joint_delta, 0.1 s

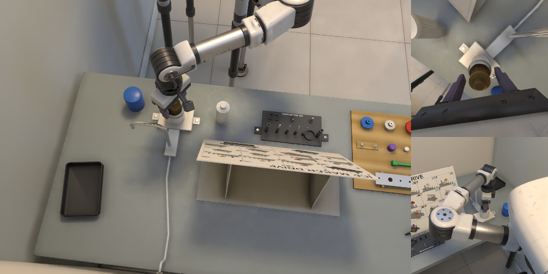R joints -77 101 86 126 79 87 -118, 617 89 945, 0 1 -100, 94 -35 0, 66. Torso joints 631. Base. Camera 1035 325 1901, -35 -11 -93, -32 95 0

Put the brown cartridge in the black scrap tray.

R500500500500501499499460
